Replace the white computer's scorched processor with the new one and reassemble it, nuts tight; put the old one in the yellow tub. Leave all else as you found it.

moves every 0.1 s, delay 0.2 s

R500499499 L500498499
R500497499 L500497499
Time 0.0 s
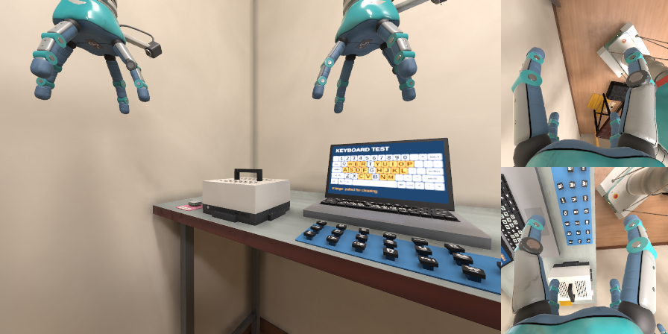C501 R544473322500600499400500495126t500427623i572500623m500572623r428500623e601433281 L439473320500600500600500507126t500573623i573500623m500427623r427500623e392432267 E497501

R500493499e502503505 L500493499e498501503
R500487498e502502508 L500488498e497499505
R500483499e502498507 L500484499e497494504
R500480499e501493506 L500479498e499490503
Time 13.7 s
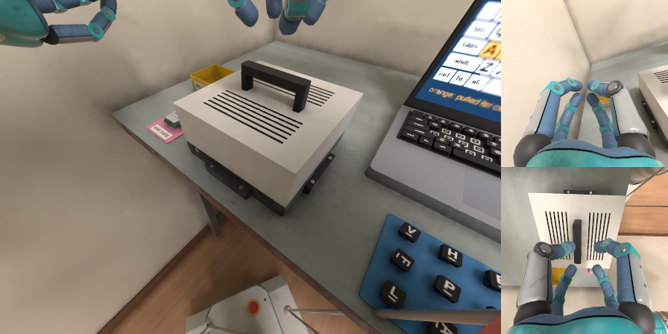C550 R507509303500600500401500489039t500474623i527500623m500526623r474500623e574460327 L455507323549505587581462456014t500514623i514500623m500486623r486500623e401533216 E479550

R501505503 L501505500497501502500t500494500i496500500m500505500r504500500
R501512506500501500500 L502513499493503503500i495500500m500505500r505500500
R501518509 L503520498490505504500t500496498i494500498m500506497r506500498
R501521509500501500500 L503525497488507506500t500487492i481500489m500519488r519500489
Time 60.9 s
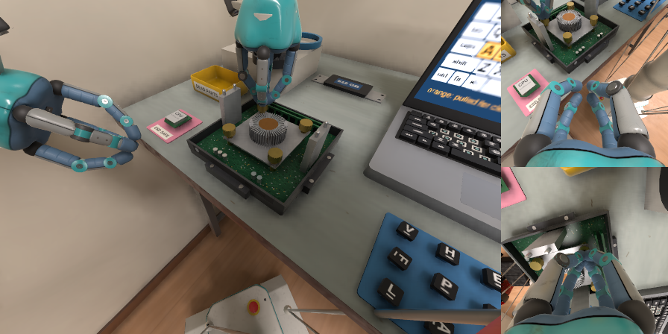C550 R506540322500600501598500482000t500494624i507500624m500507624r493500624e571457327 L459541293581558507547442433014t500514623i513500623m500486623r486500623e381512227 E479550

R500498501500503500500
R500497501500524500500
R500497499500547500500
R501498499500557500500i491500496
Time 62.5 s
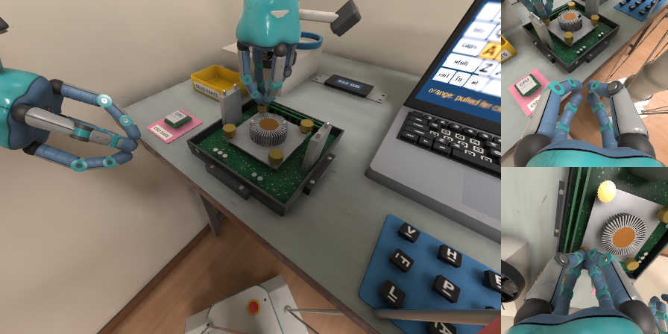C550 R506539322500600500403500475000t500493624i507500625m500507624r493500624e572458327 L459541293581558507547442433014t500514623i513500623m500486623r486500623e381511226 E479550

R501499499500559500500e501501500
R500499499500559500500i493500496m500493496
R500499500500559500500e501501500
R500499500500560500500
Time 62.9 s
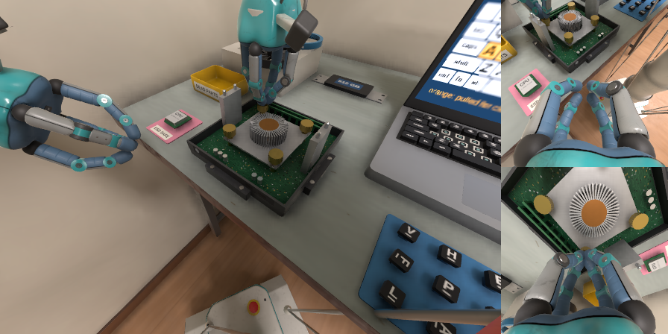C550 R506539322500600500420500560000t500493624i507500625m500507624r493500624e573459327 L459541293581558507547442433014t500514623i513500623m500486623r486500623e381511226 E479550

R500498499500560500500r507500496e501501501
R501498499500559501500
R501499499500559501500e501501500
R501499499499559500500t500504497
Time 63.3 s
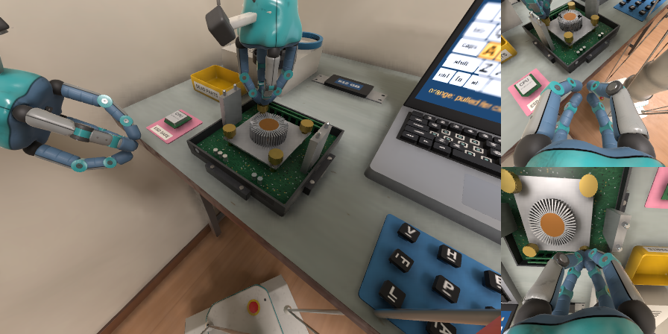C550 R506539322500600500498500600000t500493624i507500624m500507624r493500624e573460327 L459541293581558507547442433014t500514623i513500623m500486623r486500623e381511226 E479550

R500500499499555500500
R500505499500535500500
R500510499500509500500e497503501
R501509499500477500500i494500497 Le501501500
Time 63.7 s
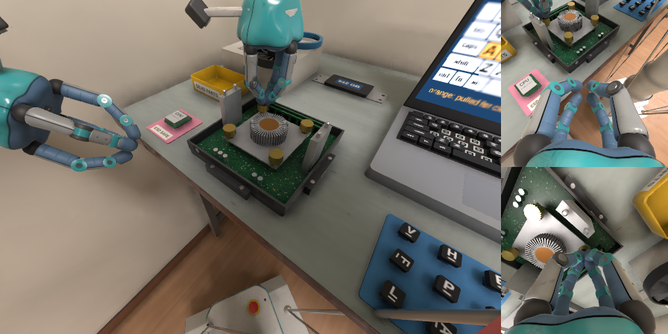C550 R506540322500600500571500570000t500493623i507500624m500507624r493500624e574461327 L459541293581558507547442433014t500514623i513500623m500486623r486500623e381511226 E479550

R501509499500452499500m500494497
R500509499500442499500
R501509499499440500500
R501509499499439499500
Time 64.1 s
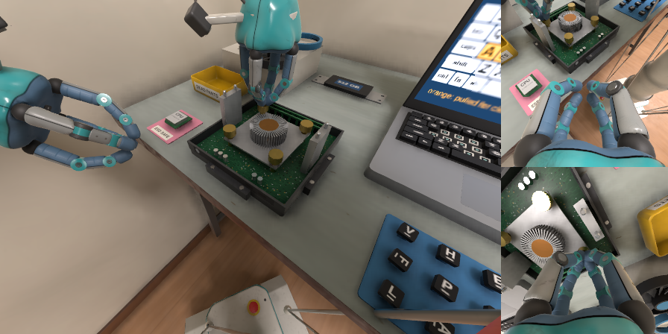C550 R506540323500600501537499593000t500493623i507500623m500507623r493500623e572459327 L459541293581558507547442433014t500514623i513500623m500486623r486500623e381512226 E479550

R501509498500439499500t500505498m500493497
R502509498500439499500i493500497
R502509499499439499500r508500497e498501501
R502509499499439499500e497501500
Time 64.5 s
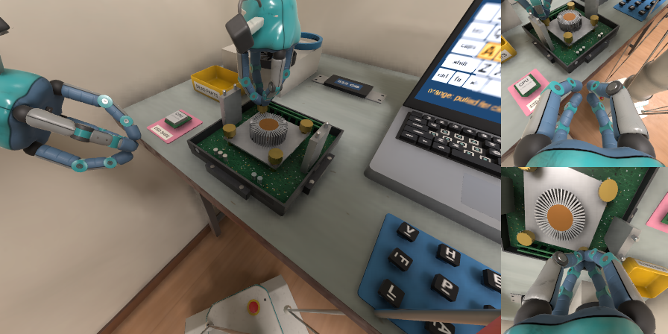C550 R505540323500600501451499587000t500493623i507500623m500507623r493500623e572460327 L459541293581558507547442433014t500514623i513500623m500486623r486500623e381512226 E479550

R502509499500439499500e498503501
R503509499500439499500t500506498e498503500
R503510499500439499500i492500497m500492497e498504501
R503510500500440499500e498503500
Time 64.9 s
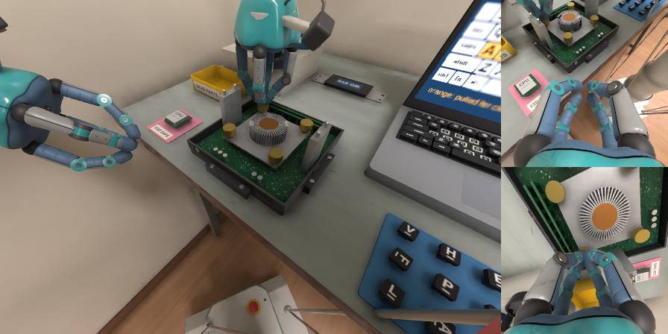C550 R505540322500600500401500516000t500493623i507500624m500507624r493500624e572458327 L459540293581558507547442433014t500514623i513500623m500486623r486500623e381512226 E479550

R503510500500440499500e498504501
R502510500500439499500r508500496e499504500
R502510501500439499500e498505501
R502510501500439500500e499504500
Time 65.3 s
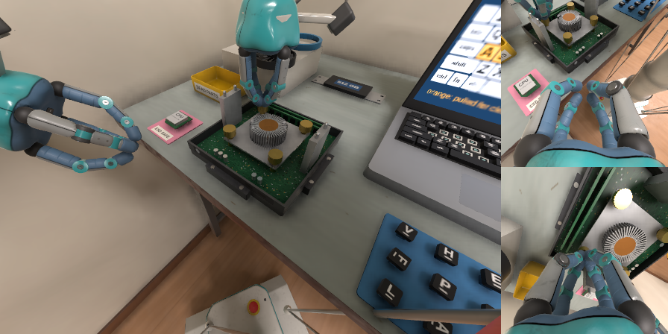C550 R505540322500600501434500425000t500494624i507500624m500506624r493500624e571458327 L459541293581558508547443433014t500514623i513500623m500486623r486500623e381512226 E479550

R502510501500439500500
R501510501500439500500
R501510501500439499500
R501510501500440500500e496503500
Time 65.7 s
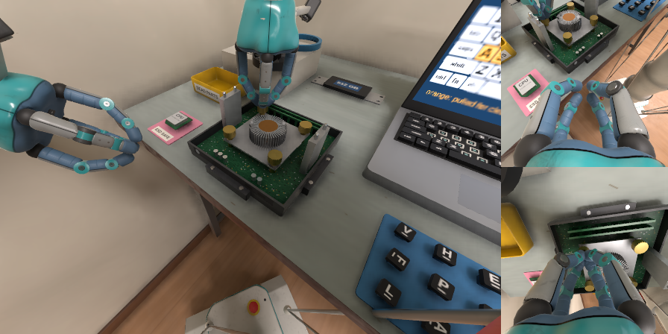C550 R505540322500600500507500400000t500494624i507500624m500506624r493500624e571457327 L459542293581558507547442433014t500514623i513500623m500486623r486500623e381512226 E479550

R500510501500440500500
R500510501500439500500
R500510501500443500500
R500510500500464500500
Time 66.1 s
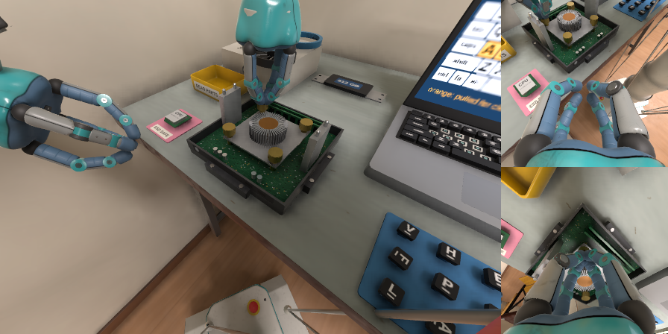C550 R506539322500600500582500442000t500494624i507500624m500506624r493500624e571455327 L459540293581558508547442433014t500514623i513500623m500486623r486500623e381512227 E479550

R499510500500486500500
hold
hold
R499504500
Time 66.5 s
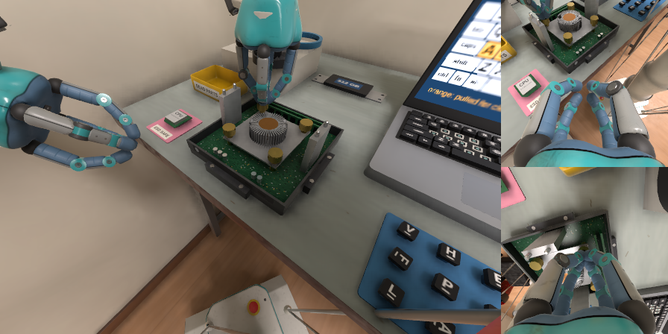C550 R506539322500600500598500482000t500494624i507500624m500506624r493500624e571456327 L459540293581558507547442433014t500514623i513500623m500486623r486500623e380512227 E479550

R500499500499503501500
R500498500500523501500e501497500
R500498500500545500500
R500498499500556500500e500499500
R501499499500558500500
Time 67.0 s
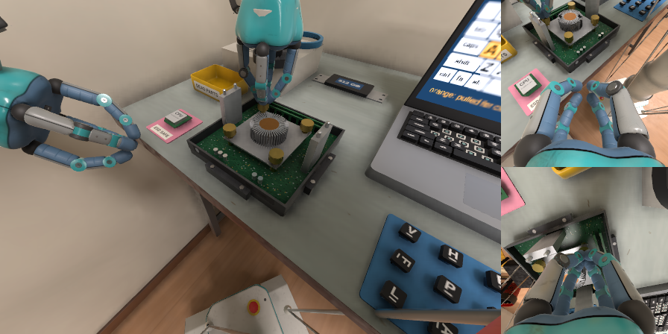C550 R506539322500600500595500467000t500493624i507500625m500507624r493500624e571456326 L459541293581558507547442433014t500514623i513500623m500486623r486500623e381512226 E479550

R501498500500557500500e501500500
R500498500500557500500
R500499499500558500500e499499500
R500500499500558500500
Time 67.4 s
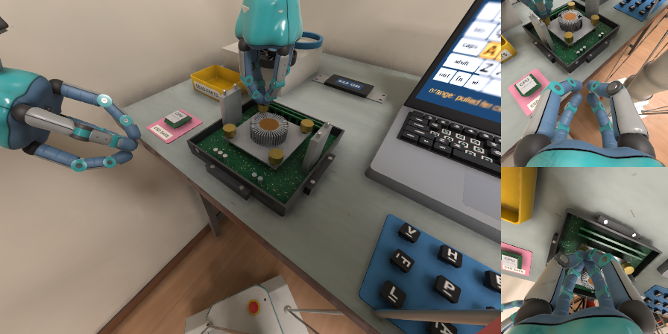C550 R506539322500600500538500407000t500493624i507500625m500507624r493500624e571455326 L459541293581558507547442433014t500514623i513500623m500486623r486500623e381512226 E479550

R500499499500558500500
R501499499500558500500e499500500
R501499499499558500500
R500498499499558500500r508500496
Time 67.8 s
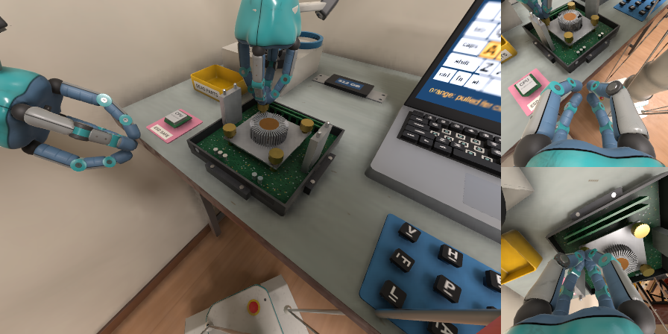C550 R506539322500600500453500412000t500493624i507500625m500507624r493500624e571456326 L459540293581558507547442433014t500514623i513500623m500486623r486500623e381512226 E479550

R501499500500558500500e500500500
R500499500500557500500t500505497
R500499499500557500500i492500496m500493496
R501499499500558500500e501500500
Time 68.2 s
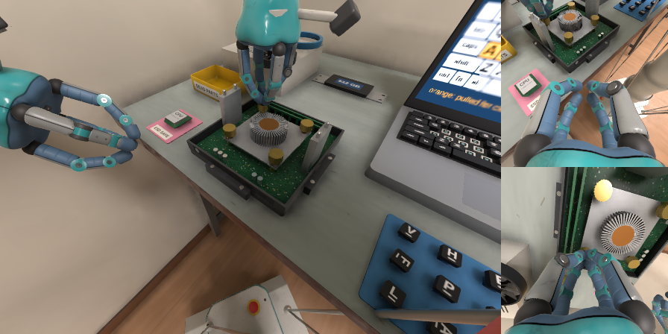C550 R506539322500600500402500479000t500493624i507500625m500507624r493500624e571456326 L459541293581558507547442433014t500514623i513500623m500486623r486500623e381512226 E479550

R501498499500558500500
R500498499500558500500r507500496
R500499499500558500500i493500496e500500500
R500499499500558500500m500493496
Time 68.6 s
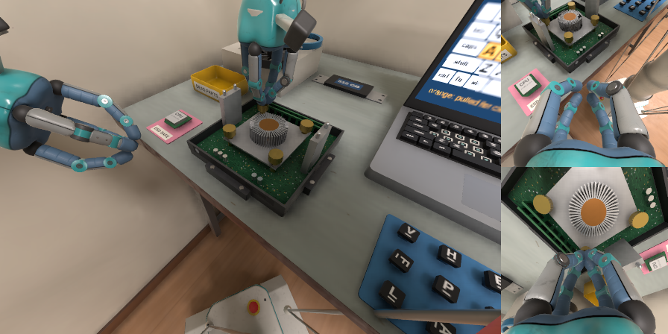C550 R506539322500600500421500561000t500493624i507500625m500507624r493500624e571456326 L459541293581558507547442433014t500514623i513500623m500486623r486500623e381512226 E479550

R500499499500558500500
R501499500500558501500e502500500
R501499500500557501500
R500499499500553500500
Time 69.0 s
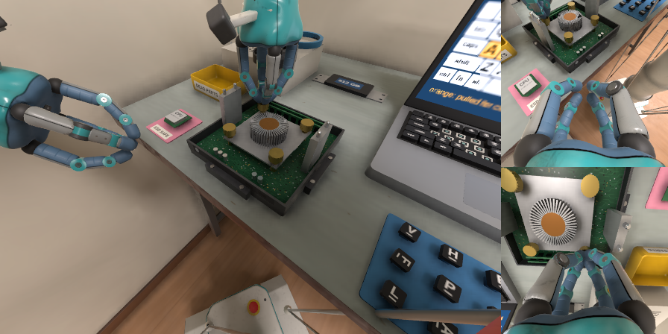C550 R506539322500600500496500600000t500493624i507500624m500507624r493500624e571456327 L459540293581558507547442433014t500514623i513500623m500486623r486500623e381512226 E479550

R500504499500534500500t500504497
R500509499500508500500
R501509499500478500500t500505497
R501509499499454499500e496501500
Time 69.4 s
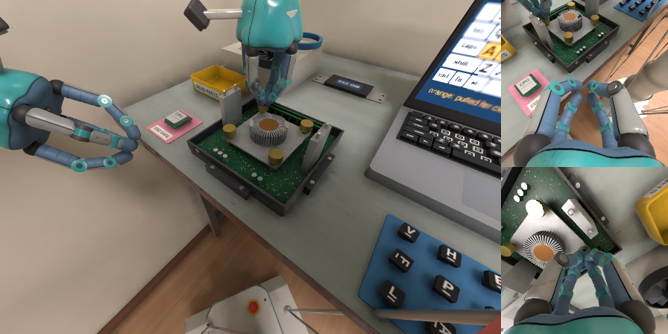C550 R506540322500600500563500578000t500493624i507500624m500507624r493500624e572457327 L459541293581558507547442433014t500514623i513500623m500486623r486500623e381512226 E479550

R501509499499443499500i493500497r508500497 Le500500501
R501508499500441499500
R502509499500441500500i492500497
R502509499499441500500t500506498m500492497
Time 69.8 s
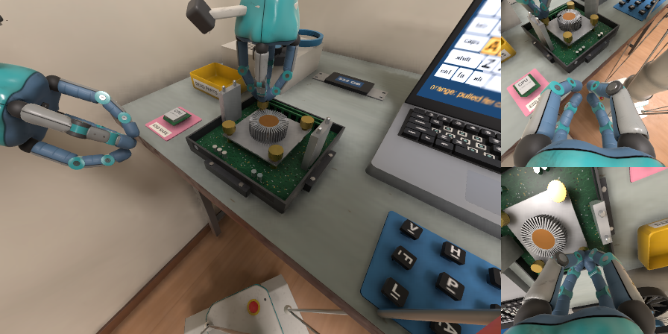C550 R506539323500600500514500599000t500493623i507500624m500507624r493500624e571455327 L459540293581558507547442433014t500514623i513500623m500486623r486500623e381511226 E479550

R502509499499441499500
R502509499500441499500i492500496r508500496
R502509499500441499500m500492496e496502500
R502509499500441499500 Le500500500
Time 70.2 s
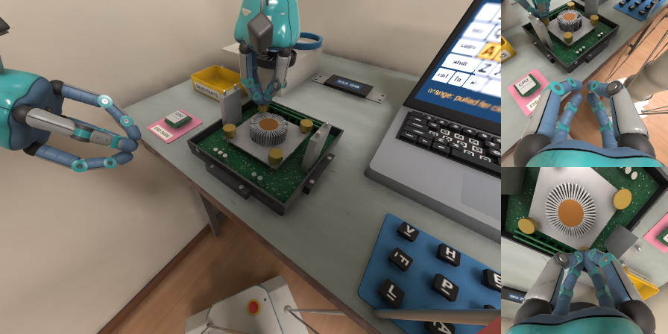C550 R505539322499600500433500574000t500493624i507500624m500507624r493500624e571456327 L459541293581558507547442433014t500514623i513500623m500486623r486500623e381512226 E479550

R503509499500441499500
R503509500500441499500
R503509500500440499500
R503509500500441499500
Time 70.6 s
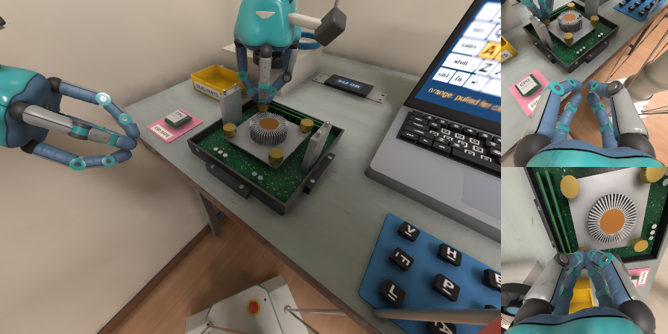C550 R505540322500600500400500497000t500493624i507500624m500507624r493500624e570455327 L459540293581558508547443433014t500514623i513500623m500486623r486500623e381511226 E479550

R502509501500441500500
R502509501500441500500e497502500
R502509501501441499500
R502509501501441499500
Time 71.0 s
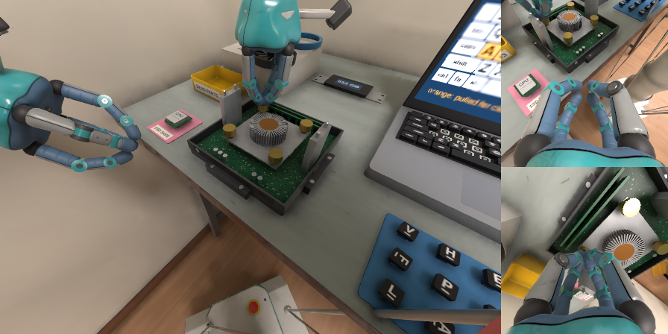C550 R505539322500600500438500421000t500493624i507500624m500507624r493500624e570455327 L459541293581558507547442433014t500514623i513500623m500486623r486500623e381512226 E479550

R502509501500441500500
R502509501500441500500e500506501
R501509501500441499500e498504501
R501509501500441499500e495502500
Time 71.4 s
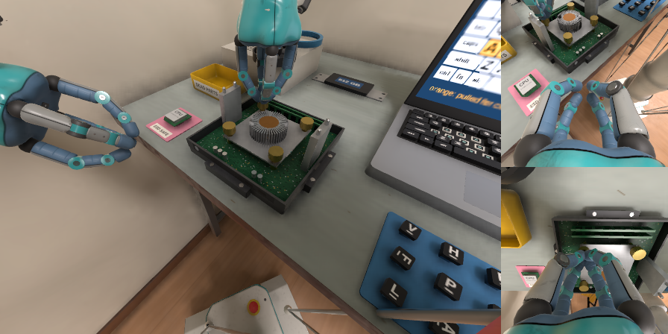C550 R505538322500600500521500402000t500494624i507500624m500507624r493500624e570454327 L459540293581558507547442433014t500514623i513500623m500486623r486500623e380511227 E479550

R501509501500441500500
R501508501500445500500
R501504501500465500500
R500499500500489500500
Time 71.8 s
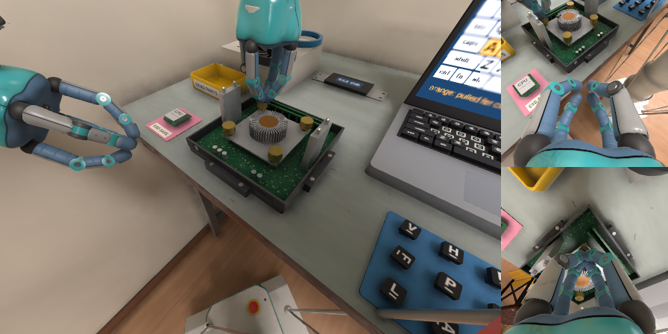C550 R506538322500600500588500453000t500494624i507500624m500507624r493500624e570453327 L459540293581558507547442433014t500514623i513500623m500486623r486500623e380511227 E479550

R500498500500514500500
R501498500500532500500e499497500
R501498499500539500500
R500499499500537500500
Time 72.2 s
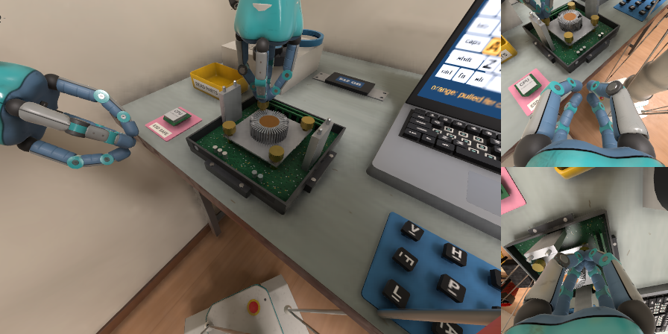C550 R506538322500600500596500471000t500493624i507500624m500507624r493500624e570453326 L459539293581558507547442433014t500514623i513500623m500486623r486500623e380511226 E479550

R500500499500524500500
hold
hold
hold
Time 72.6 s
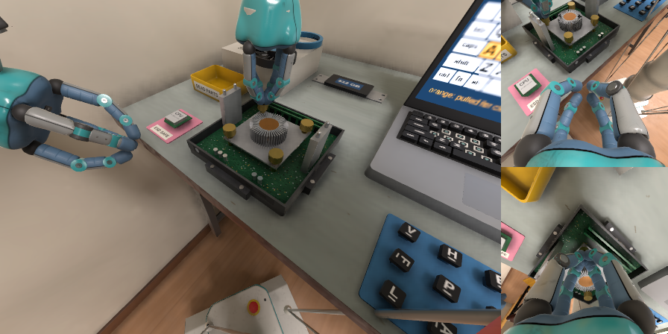C550 R506539322500600500570500429000t500493624i507500624m500507624r493500624e570454326 L459541293581558507547442433014t500514623i513500623m500486623r486500623e381511226 E479550

Rt500504498i493500497m500494497r507500497
Rt500497498i501500498m500502498r499500498
Rt500489499i510500499m500510499r490500499
Rt500487499i513500499m500513499r487500499
Ri511500500r489500500
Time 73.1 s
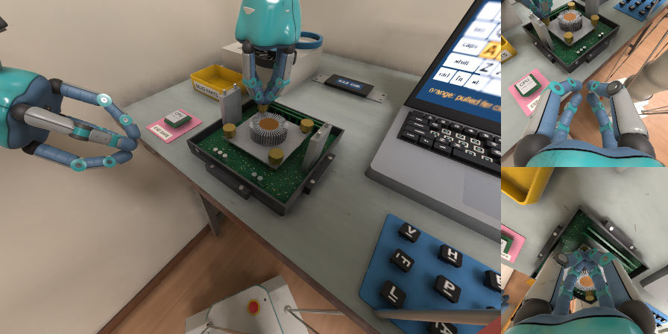C550 R506539322500600500570500428003t500491623i508500624m500508623r492500624e570454326 L459540293581558507547442433014t500514623i513500623m500486623r486500623e381511226 E479550

hold
hold
hold
R500501499
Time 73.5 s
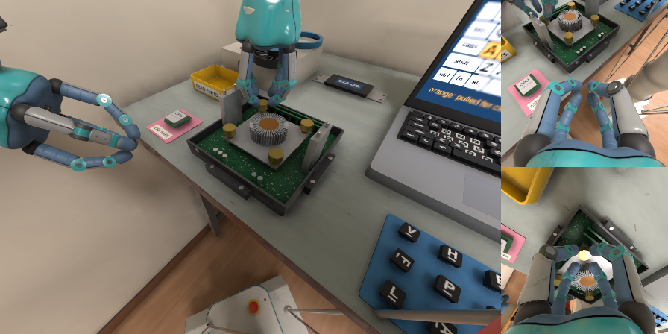C550 R506539322500600500570500428026t500480623i519500623m500520623r481500623e570454326 L459540293581558507547442433014t500514623i513500623m500486623r486500623e381511226 E479550

R500505499
R501508499
R501508499
R500505499
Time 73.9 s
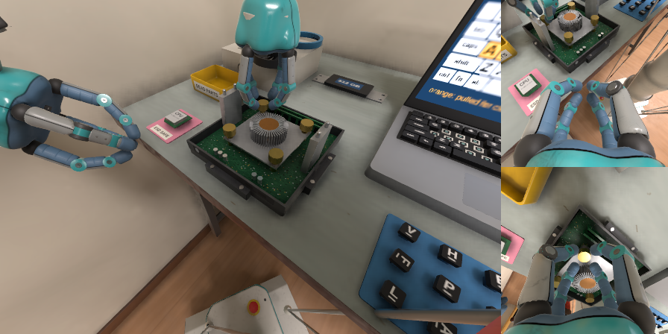C550 R506541322500600500570500428027t500480623i520500623m500520623r480500623e570454326 L459540293581558507547442433014t500514623i513500623m500486623r486500623e381511226 E479550

hold
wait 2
Rt500505500i495500500m500495500r505500500
hold
Rt500505500i495500500m500495500r505500500
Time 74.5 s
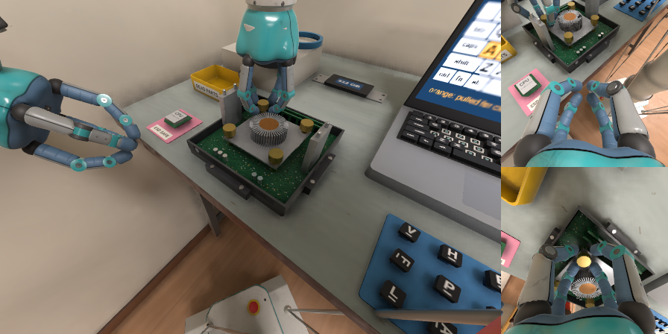C550 R506543322500600500570500428027t500480623i520500623m500520623r480500623e569456327 L459541293581558507547442433014t500514623i513500623m500486623r486500623e381511226 E479550

Rt500505500i495500500m500495500r505500500
Rt500505500i495500500m500495500r505500500
Rt500499500m500499500r501500500
Rt500504497i493500496m500493496r507500496
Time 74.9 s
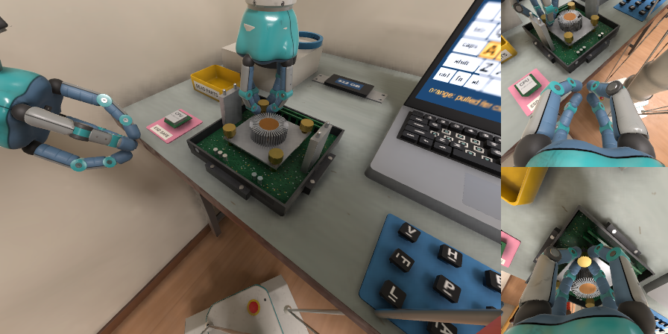C550 R506543322500600500570500428017t500485623i515500623m500515623r485500623e570456327 L459541293581558507547442433014t500514623i513500623m500486623r486500623e381511226 E479550

Rt500509495i487500493m500487493r513500493
Rt500512493i483500490m500483490r517500490
Rt500511494i484500491m500484491
R500498499500496500500
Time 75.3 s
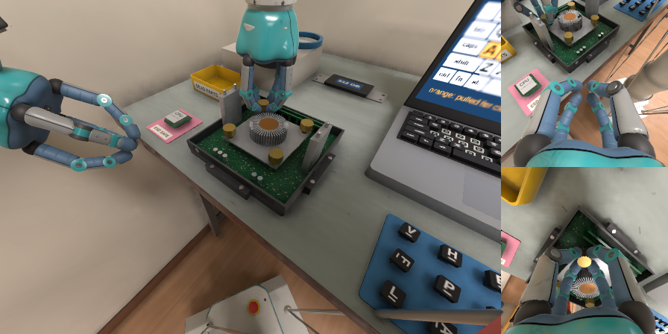C550 R506543322500600500570500428014t500486623i513500623m500514623r486500623e570456327 L459541293581558507547442433014t500514623i513500623m500486623r486500623e381511226 E479550

R500498499500489500500t500510495
R500497500500485500500
R501495500500486500500
R501495499500490500500
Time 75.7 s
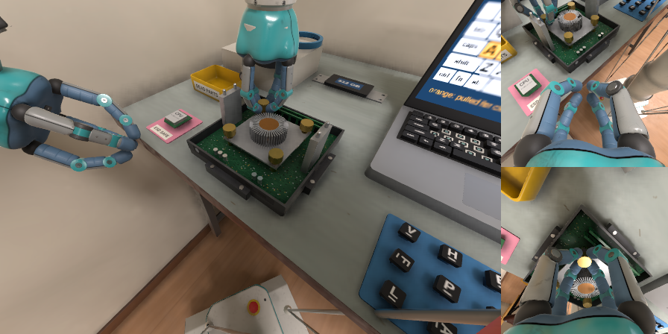C550 R506543322500600500575500434013t500487622i513500623m500514623r486500623e570456327 L459541293581558507547442433014t500514623i513500623m500486623r486500623e381511226 E479550

hold
hold
hold
R501493500500503500500e499492499
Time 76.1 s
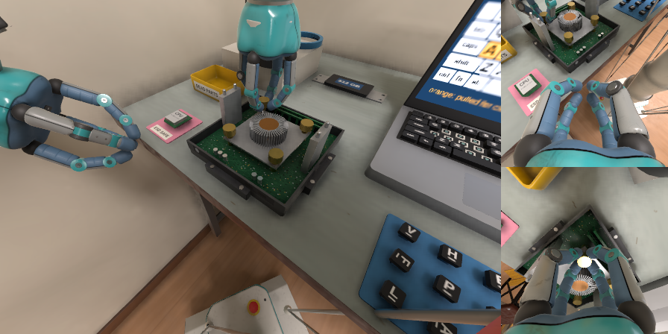C550 R506542322500600500584500446013t500487622i513500623m500513623r486500623e570456327 L459541293581558507547442433014t500514623i513500623m500486623r486500623e381511226 E479550

R504487500500507500500e505490499
R511486499500516500500e512490498
R520489499500526500500
R527495499500535500500
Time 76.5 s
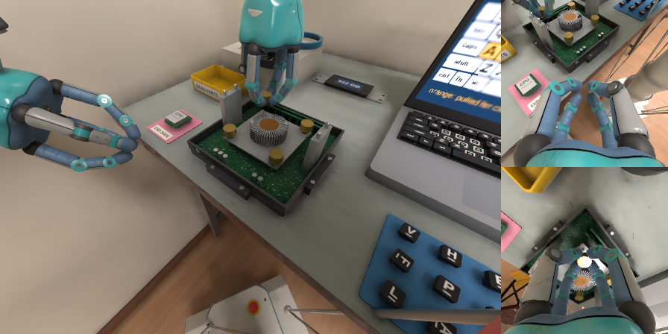C550 R508538322500600500577500436013t500487622i513500623m500513623r486500623e572452326 L459541293581558507547442433014t500514623i513500623m500486623r486500623e381512226 E479550

R528497500500541500500
R528501499500543500500
R526502499500544500500
R525503499500544500500e522499494
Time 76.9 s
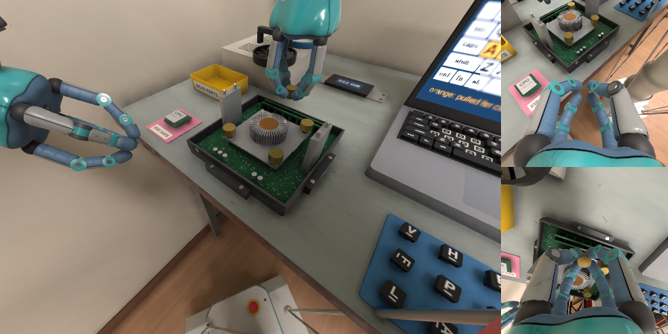C550 R518537322500600500536500407013t500487622i513500623m500513623r486500623e581450325 L459540293581558507547442433014t500514623i513500623m500486623r486500623e381511226 E479550

R524503499500544500500e519498494
R523502499499544500500
R524503499499544500500
R525504499500545500500
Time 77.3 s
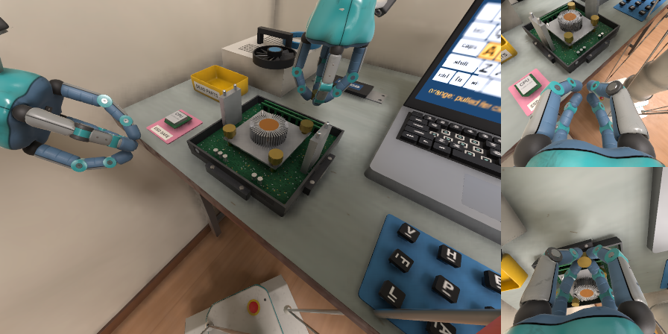C550 R530539322500600500463500407013t500487622i513500623m500513623r486500623e594451321 L459541293581558507547442433014t500514623i513500623m500486623r486500623e381512226 E479550

R525504499500544500500
R526506499500544500500
R526510500500543500500e518502490
R521515500500536500500
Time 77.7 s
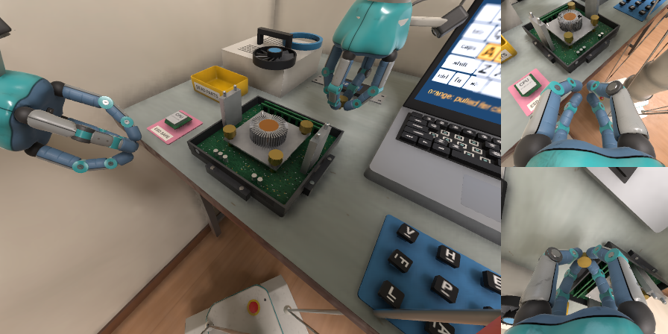C550 R540541322500600500418500443013t500487622i513500623m500513623r486500623e601452318 L459541293581558507547442433014t500514623i513500623m500486623r486500623e381512226 E479550

R514517500500527500500
R508516499500516500500
R503512499
R500506499
